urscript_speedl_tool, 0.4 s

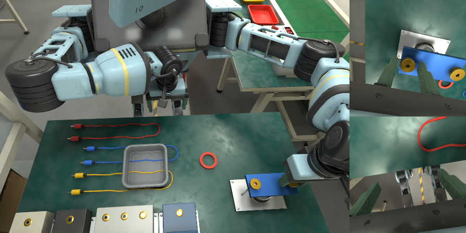R -13 597 436, 1 100 0, -99 1 -11, 110. L 311 514 149, -1 100 0, -100 -1 -4, 39. Base. Camera 644, 2 83 55, 100 -2 0

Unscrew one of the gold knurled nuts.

speedl(in_tool([0.000, 0.000, 0.000, 0.00, 0.00, 0.00]), a=5) # right
rq_move(0) # right
speedl(in_tool([0.000, 0.000, 0.000, 0.00, 0.00, -0.13]), a=5) # left
rq_move(255) # left
set_base([0.000, 0.000, 0.000])
